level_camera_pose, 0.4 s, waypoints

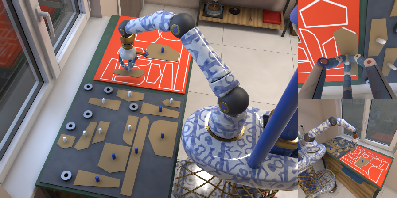R -100 1139 1113, 0 100 -1, -71 -1 -70, 9, tips 0 -13 146, 10 6 146, -11 6 146. Base. Camera 1233, 0 78 62, 100 0 0
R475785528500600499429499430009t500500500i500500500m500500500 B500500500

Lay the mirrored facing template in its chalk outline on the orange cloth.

R475794528502600502428503430000t500515492i481489487m518489487
